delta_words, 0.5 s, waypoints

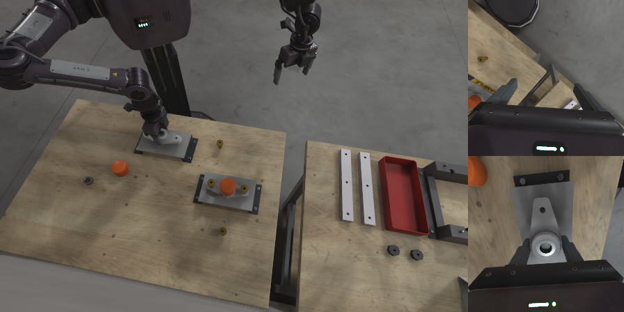R -277 812 514, 1 100 -2, 19 1 98, 58. L 210 620 646, 0 100 0, 91 0 41, 110. Base. Camera 896, 1 89 46, 100 -1 0

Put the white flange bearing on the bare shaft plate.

R down 12 close 10 L right 0 tipaway 0 B500500500
